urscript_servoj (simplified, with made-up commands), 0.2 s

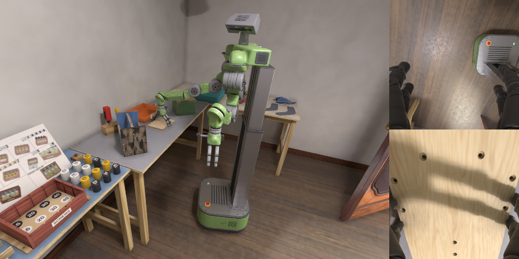R joints 5 30 31 19 152 94 -15, 622 -245 808, 1 0 -100, -95 31 -1, 126, tips 19 -86 138, 18 84 139, -18 84 139, -18 -86 138. L joints 72 -52 92 78 106 164 124, 173 473 1002, 0 0 -100, 0 -100 0, 126, tips 18 74 147, 18 -74 147, -18 -74 147, -18 74 147. Torso joints 764. Base. Camera 225 1353 1620, 5 -88 -47, -100 -8 5
right: servoj([0.0873, 0.5221, 0.5327, 0.3289, 2.6482, 1.6439, -0.2649])
right: rq_move(0)
right: set_thumb([0.019, -0.086, 0.138])
right: set_index([0.018, 0.084, 0.139])
right: set_middle([-0.018, 0.084, 0.139])
right: set_ring([-0.018, -0.086, 0.138])
left: servoj([1.2514, -0.9021, 1.6064, 1.3560, 1.8413, 2.8658, 2.1606])
left: rq_move(0)
left: set_thumb([0.018, 0.074, 0.147])
left: set_index([0.018, -0.074, 0.147])
left: set_middle([-0.018, -0.074, 0.147])
left: set_ring([-0.018, 0.074, 0.147])
set_torso([0.764])
set_base([0.000, 0.000, 0.0000])

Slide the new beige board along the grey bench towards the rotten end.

right: servoj([0.0352, 0.4296, 0.6134, 0.3660, 2.6300, 1.6917, -0.2444])
right: set_thumb([0.019, -0.068, 0.145])
right: set_index([0.018, 0.054, 0.148])
right: set_middle([-0.018, 0.053, 0.148])
right: set_ring([-0.018, -0.052, 0.149])
left: servoj([1.2536, -0.9008, 1.6067, 1.3541, 1.8422, 2.8655, 2.1590])
